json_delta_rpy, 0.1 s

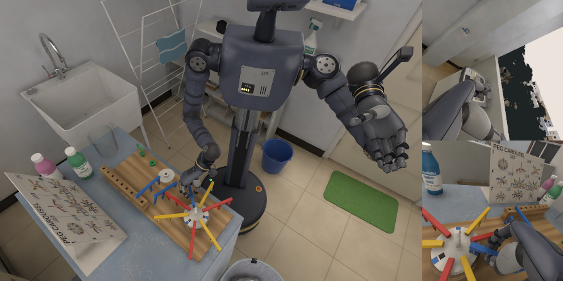R 439 -184 107, 30 14 -94, 40 -92 -1, 6, tips 15 35 124, 25 56 125, 7 57 125, -10 43 56, -22 41 51. L 514 246 657, 85 -52 4, -50 -80 33, 96, tips 15 12 123, 21 -106 124, 4 -106 125, -13 -107 122, -28 -104 102. Base. Camera 876 -25 1003, -64 -12 -76, -21 98 2

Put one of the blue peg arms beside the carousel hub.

{"right": {"position": {"x": -0.3, "y": 0.6, "z": -1.2}, "grip": 0.00}}
